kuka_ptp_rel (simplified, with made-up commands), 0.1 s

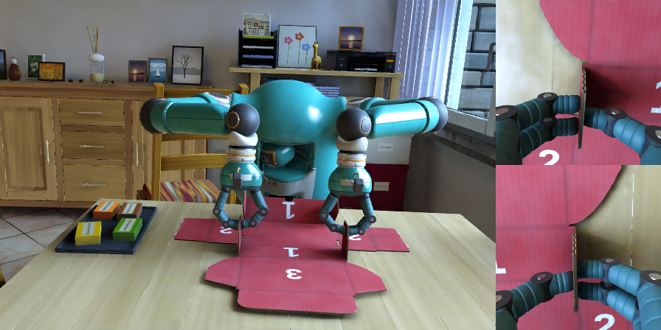R joints 117 51 -70 79 -94 90 -36, 635 -121 47, 14 0 -99, 0 -100 0, 0, tips 0 -10 129, 12 5 130, -12 5 130. L joints 124 51 -81 77 -88 84 -36, 642 110 46, 15 0 -99, -1 -100 0, 0, tips 0 10 129, 12 -5 130, -12 -5 129. Torso joints 312. Base. Camera 1584 -83 422, -97 -2 -24, -3 100 3

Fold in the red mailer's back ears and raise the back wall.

R: PTP_REL {A1 -0.38, A2 1.80, A3 -0.15, A4 5.04, A5 -2.97, A6 -1.56, A7 3.51}
R: GRIP(0.1)
L: PTP_REL {A1 -0.16, A2 2.37, A3 -0.38, A4 5.92, A5 -3.96, A6 -2.45, A7 3.84}
